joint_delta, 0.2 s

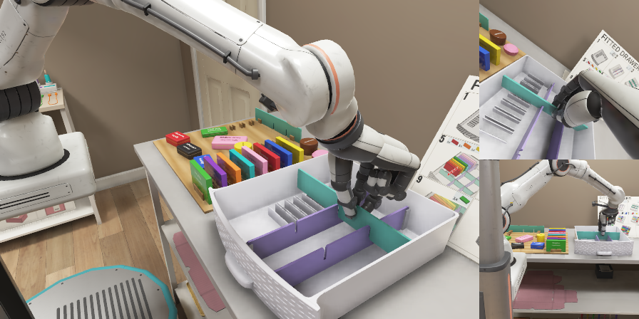R joints 55 49 68 31 57 -97, 597 -524 71, 5 3 -100, 100 1 5, 0, tips 21 57 176, 33 76 178, 9 77 177, -14 61 79, -31 59 72. Torso joints 482. Base. Camera 214 -832 406, 40 80 -45, 88 -47 -5

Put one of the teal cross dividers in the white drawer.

R500501501502498498500t502523491i498489496m499491496r500500500l501500500
